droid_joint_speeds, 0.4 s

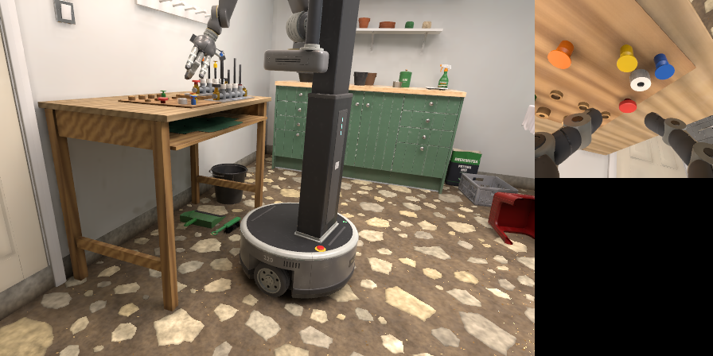R joints -57 18 -27 138 94 23 151, 441 300 970, 28 42 -86, -78 62 4, 49, tips 0 -38 176, 30 124 157, 0 35 178, -30 125 157. Torso joints 801. Base. Camera -606 1357 999, 49 -81 -32, -85 -52 5

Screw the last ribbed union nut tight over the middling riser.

[-0.29, 0.54, -0.06, -0.14, 0.82, 0.24, -0.58, 0.68, 0.000, 0.000, 0.000, 0.000, 0.000, 0.000, 0.000, 0.000, 0.000, 0.000, 0.000, 0.000, 0.002, 0.000, 0.000, 0.000]
